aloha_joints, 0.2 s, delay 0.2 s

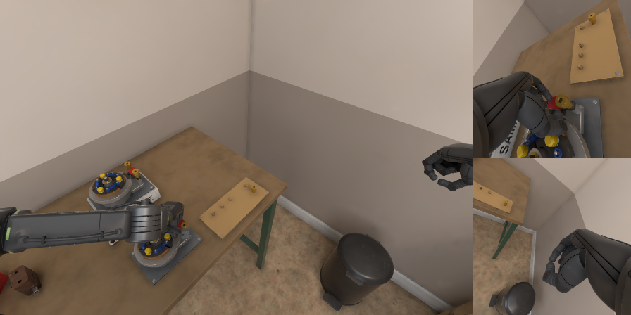R joints 123 101 -110 116 91 -67 -3, 419 -430 291, 0 0 -100, 95 31 0, 0, tips 15 32 90, 16 47 92, 5 37 62, -8 34 55, -18 33 50. L joints 73 51 -107 119 26 -61 84, 468 150 69, 0 1 -100, -99 12 0, 13, tips 17 -21 91, 14 -56 92, 6 -36 63, -8 -34 55, -18 -33 50. Torso joints 765. Base. Camera 134 -8 641, 73 -2 -68, -3 -100 0
[1.281, 0.883, -1.862, 2.077, 0.450, -1.065, 1.472, 0.16, 0.017, -0.021, 0.091, 0.014, -0.056, 0.092, 0.006, -0.036, 0.063, -0.008, -0.034, 0.055, -0.018, -0.033, 0.050, 2.143, 1.758, -1.918, 2.016, 1.596, -1.163, -0.047, 0.00, 0.015, 0.032, 0.090, 0.016, 0.047, 0.092, 0.005, 0.037, 0.062, -0.008, 0.034, 0.055, -0.018, 0.033, 0.050, 0.765, 0.000, 0.000, 0.000]

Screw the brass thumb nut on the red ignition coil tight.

[1.282, 0.833, -1.869, 2.088, 0.442, -1.108, 1.511, 0.13, 0.013, -0.023, 0.090, 0.014, -0.057, 0.091, 0.006, -0.036, 0.063, -0.009, -0.034, 0.055, -0.018, -0.033, 0.050, 2.144, 1.761, -1.917, 2.016, 1.597, -1.165, -0.050, 0.00, 0.014, 0.032, 0.091, 0.016, 0.047, 0.092, 0.005, 0.037, 0.062, -0.008, 0.034, 0.055, -0.018, 0.033, 0.050, 0.765, 0.000, 0.001, 0.001]
